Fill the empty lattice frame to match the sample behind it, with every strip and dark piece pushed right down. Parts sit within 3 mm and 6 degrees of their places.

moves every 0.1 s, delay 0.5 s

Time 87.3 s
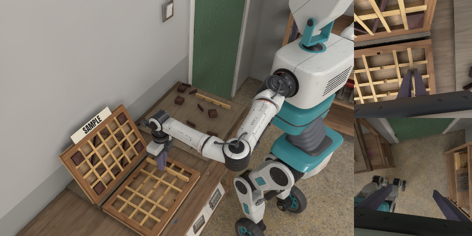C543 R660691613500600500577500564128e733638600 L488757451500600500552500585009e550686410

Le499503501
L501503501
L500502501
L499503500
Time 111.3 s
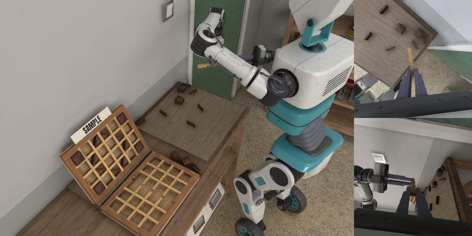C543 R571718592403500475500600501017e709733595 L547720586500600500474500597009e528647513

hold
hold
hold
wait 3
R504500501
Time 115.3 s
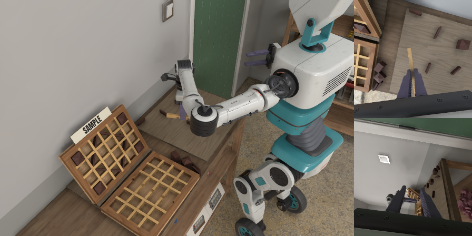C543 R591718598403500475500600501045e726729587 L509738504500600500517500598009e525672433

L477508453499507500500e519512486
L477508453499507501500e516509489
R500500500 L477507453499507501500e513506491
L476507452500507500500e511505493
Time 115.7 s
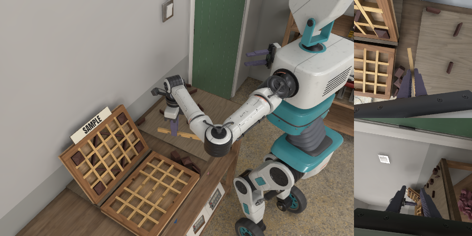C543 R591718597403500475500600501045e726729587 L499742483500600501528499596009e536681420

L476507452500508500500e506501496
L477507453499508501500e504499497
L478509454499507501500e501500499
L480512459499506501500e498500501
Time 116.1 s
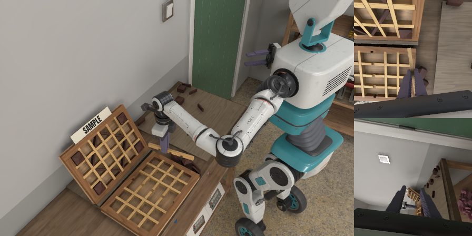C543 R591718598403500475500600500045e726729587 L490746462500600500538500593009e545687413

L483515467499505501500e497499502
L488515480499503501500
L494513491
L498507497
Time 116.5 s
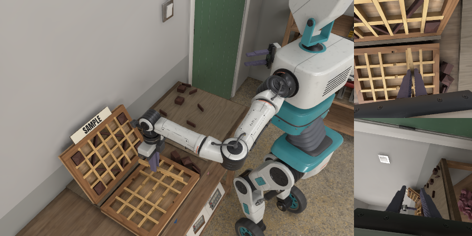C543 R591718598403500475500600501045e726729587 L480749441501600501548499588009e548688411

L499502500500501500500
hold
hold
L500500500
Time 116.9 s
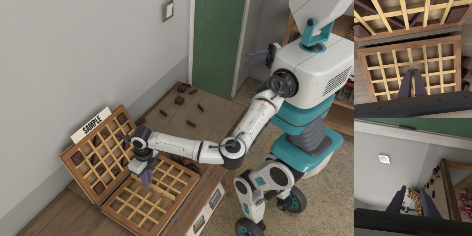C543 R591718598403500475500600501045e726729587 L474756428501600500553500585009e547687412

L500502500
L500504501
L500505501
L500505500
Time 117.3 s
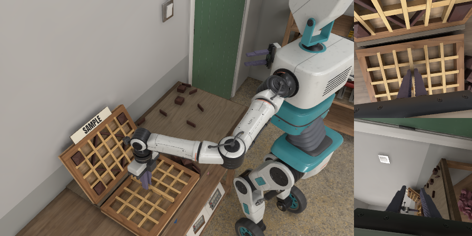C543 R591718598403500475500600501045e726729587 L474757428501600500554500584009e547687412

L500504499
L499503499
L500502500
L501501502
L501502502
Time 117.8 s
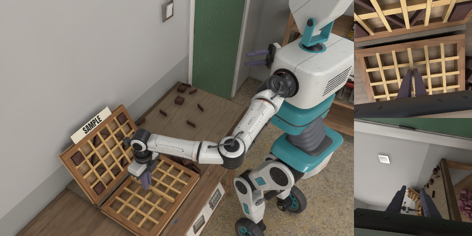C543 R591718598403500475500600501045e726729587 L474758428501600500554500584009e547687412

hold
L500502501
L500504500
L500505500
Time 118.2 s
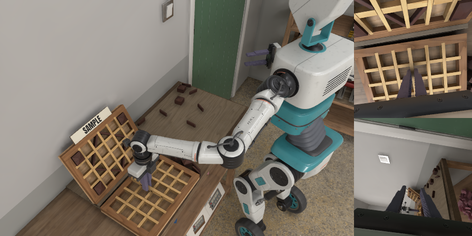C543 R591718598403500475500600501045e726729587 L474760428501600500554500584009e546687412

L500505500
L500505500
L500506500
L500505500
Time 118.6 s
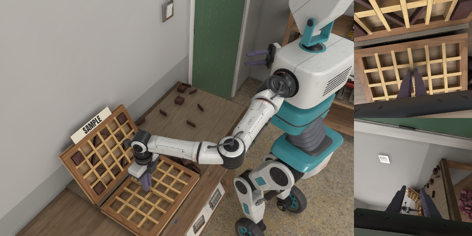C543 R591718597403500475500600501045e726729587 L474760428500600499554500584009e547687412

L500504500
hold
hold
L500502499500500500511
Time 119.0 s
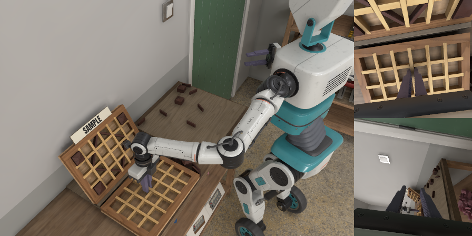C543 R591718598403500475500600501045e726729587 L474763428501600500554500584009e546687412

L500501499
hold
L500501500
hold
L500500500
hold
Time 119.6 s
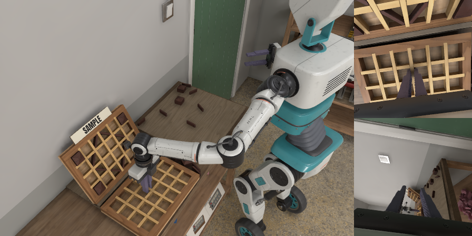C543 R592718598403500475500600501045e726729587 L474763428500600500554500584009e546687412

hold
hold
L500489500e503503499
L502479501500499500500e504503498
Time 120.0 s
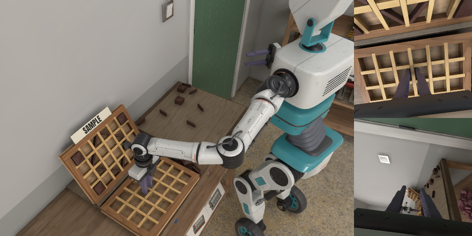C543 R591718598403500475500600501045e726729587 L474763428500600500554500584020e546687412

L509475508500494500500e506502496
L516477514500489500500e510503494
L522483519500484500500e513506493
L526491523500482500529
L528496524500481499500
L528499524501481499500
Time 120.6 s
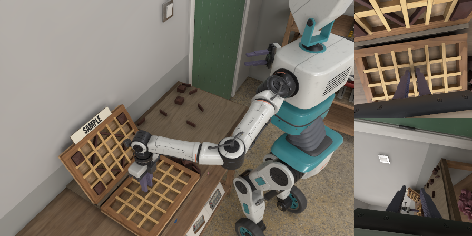C543 R591718598403500475500600501045e726729587 L474759428500600500553500585020e547688412

L527500524501481499500e511508496
L527500524501481499500e509509498
L527500524500481499500e507502497
L528501524500481500500e506495496
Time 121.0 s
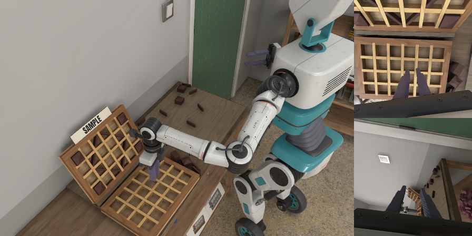C543 R591718598403500475500600501045e726729587 L483751437499600500534501594020e553690409

L528501524501480500500
L527502524501481499500
L524505522501483499500
L520508518501485499500
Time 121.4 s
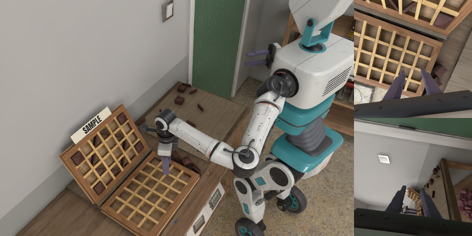C543 R591718598403500475500600501045e726729587 L495751447500600500505500600049e558693407

L514510512501490499500
L509511507500494499500e500504501
L504507504
hold
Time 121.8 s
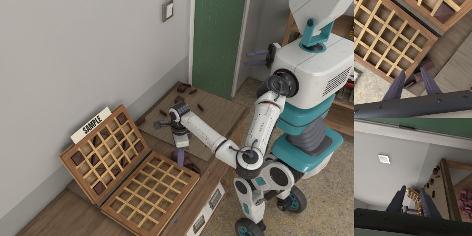C543 R592718598403500475500600501045e726729587 L507751458499600500476500597049e560692406

hold
hold
L500506500
L500512500
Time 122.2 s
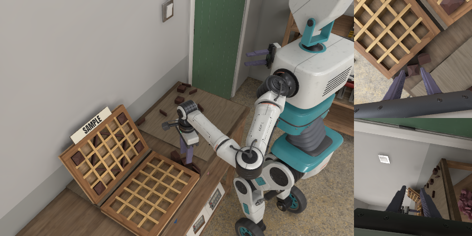C543 R591718598403500475500600501045e726729587 L513755464500600500461500592049e561692406

L500513499
L500511500
L500508500
L500505500
hold
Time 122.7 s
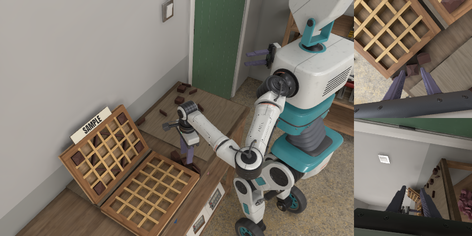C543 R591718598403500475500600501045e726729587 L513757464500600500460500592049e560692406

L500501500
L500500500500500500460
L500500500500500500460
L500500500500500500460
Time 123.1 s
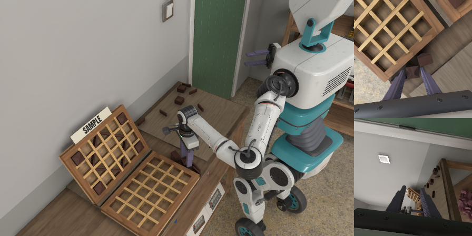C543 R591718598403500475500600501045e726729587 L513762464500600500460500592049e560692406

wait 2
L500500500500500500490
L500500500500500500490
L500500500500500500490
hold
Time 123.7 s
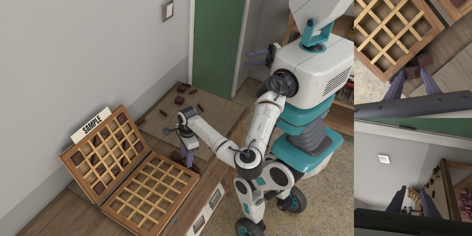C543 R591718598403500475500600501045e726729587 L513762464500600500460500592049e560692406

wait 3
L500490500e501502500
L500479498e502503500
L496471490500498500500e505502498
L491469481500495500500e506494496
L485475469500492500500e509490494
L480484459500491500500e509486494
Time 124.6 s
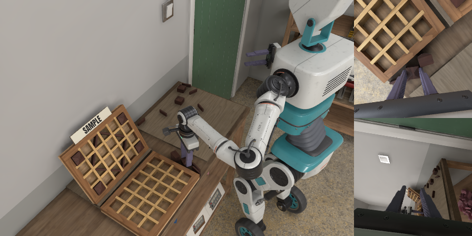C543 R591718598403500475500600501045e726729587 L513762464500600500460500592038e560692406

L477492454500490500500e510485493
L477496453499489500500e506490496
L477498452499489500500e504497498
L477500452499489501500e500499500
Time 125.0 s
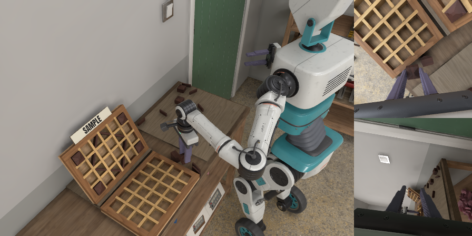C543 R591718598403500475500600501045e726729587 L511749458500600501456499590038e563692405

L477500453499489501500e497499501
L476500453499489501500e493497502
L476501452499490501500e490496503
L477501452499490501500e487496504
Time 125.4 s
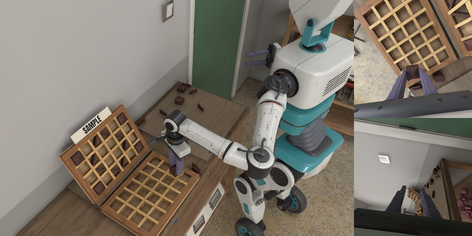C543 R591718598403500475500600501045e726729587 L501746438501600501442499582038e567687402

L476501453499489501500e481497507
L477503454499489500500
L479508459498491500500
L483513466498493501500
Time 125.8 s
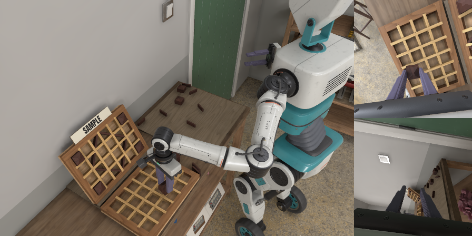C543 R591718598403500475500600501045e726729587 L492746417501600501430499571038e565686402

L488514478498495501500
L494513489
L497508497
hold
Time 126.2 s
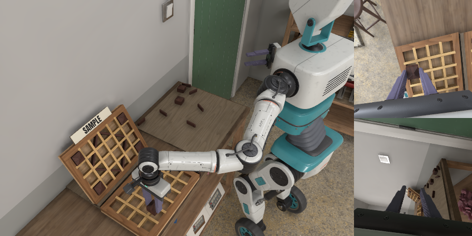C543 R591718598403500475500600501045e726729587 L482747397501600502419499559038e557684405

hold
L500500500500499500500
hold
hold
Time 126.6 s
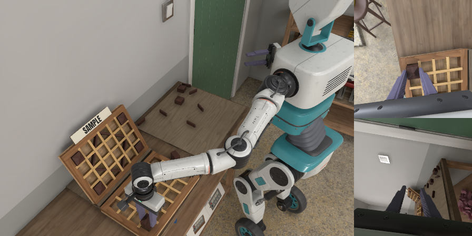C543 R591718598403500475500600501045e726729587 L478753388500600500416500554038e550683409

hold
L500502500
L500504500
L500505500
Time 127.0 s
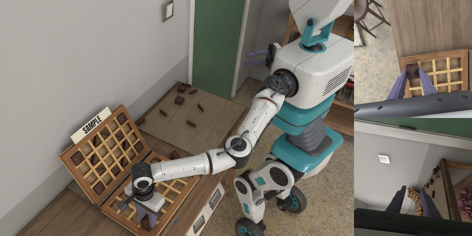C543 R591718598403500475500600501045e726729587 L478753388500600500416500554038e550683409

L500505500
L500503500
L500502500
hold
L500502501
